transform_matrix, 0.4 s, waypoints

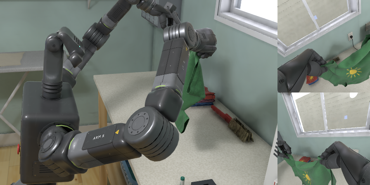R 510 -61 1334, 19 77 -61, 96 0 29, 0, tips 14 39 125, 21 53 126, 4 50 127, -13 47 122, -28 49 109. L 515 170 1309, 20 -23 -95, -97 5 -22, 0, tips 14 -40 125, 22 -51 126, 4 -50 126, -12 -47 122, -28 -48 110. Base. Camera 15 -1046 1638, 27 88 -40, 96 -28 3
right matrix: -0.222 0.956 0.190 0.510 0.642 -0.003 0.767 -0.061 0.734 0.292 -0.613 1.334; gripper: 0.000; thumb: 0.014 0.039 0.125; index: 0.021 0.053 0.126; middle: 0.004 0.050 0.127; ring: -0.013 0.047 0.122; little: -0.028 0.049 0.109
left matrix: -0.097 -0.975 0.202 0.515 -0.972 0.050 -0.228 0.170 0.213 -0.218 -0.952 1.309; gripper: 0.000; thumb: 0.014 -0.040 0.125; index: 0.022 -0.051 0.126; middle: 0.004 -0.050 0.126; ring: -0.012 -0.047 0.122; little: -0.028 -0.048 0.110
base: 0.000 0.000 0.000

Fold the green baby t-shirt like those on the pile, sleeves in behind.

right matrix: -0.219 0.962 0.161 0.515 0.575 -0.006 0.818 -0.076 0.788 0.272 -0.552 1.333; thumb: 0.017 0.060 0.117; index: 0.020 0.041 0.122; middle: 0.005 0.042 0.124
left matrix: -0.022 -0.970 0.242 0.516 -1.000 0.020 -0.014 0.155 0.009 -0.243 -0.970 1.353; thumb: 0.017 -0.060 0.117; index: 0.020 -0.038 0.121; middle: 0.005 -0.043 0.123
